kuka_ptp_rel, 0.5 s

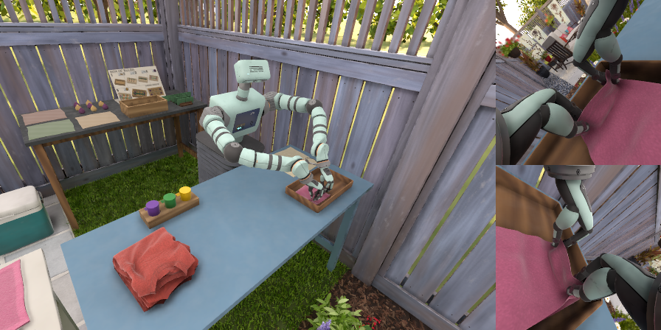R joints 89 40 -72 69 89 -52 30, 692 -60 37, 1 4 -100, 82 58 4, 0, tips 14 33 105, 19 44 106, 3 40 104. L joints 113 33 -114 70 86 -37 75, 692 29 36, 2 -5 -100, -97 25 -3, 0, tips 12 -32 105, 19 -44 106, 5 -43 106. Torso joints 142. Base. Camera 1116 -936 775, -60 60 -53, 68 73 4

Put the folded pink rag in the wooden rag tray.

R: PTP_REL {A1 -1.08, A2 1.51, A3 -0.47, A4 4.20, A5 -9.67, A6 4.07, A7 4.90}
R: GRIP(30.1)
R: SET_thumb({thumb_x -3.5, thumb_y -41.7, thumb_z 12.3})
R: SET_index({index_x 2.3, index_y 37.7, index_z 9.0})
R: SET_middle({middle_x -0.9, middle_y 26.1, middle_z 4.2})
L: PTP_REL {A1 0.20, A2 0.61, A3 -0.90, A4 3.81, A5 -15.41, A6 0.12, A7 13.80}
L: GRIP(30.0)
L: SET_thumb({thumb_x -3.3, thumb_y 41.5, thumb_z 13.9})
L: SET_index({index_x 2.3, index_y -38.0, index_z 9.5})
L: SET_middle({middle_x -0.8, middle_y -29.1, middle_z 5.5})
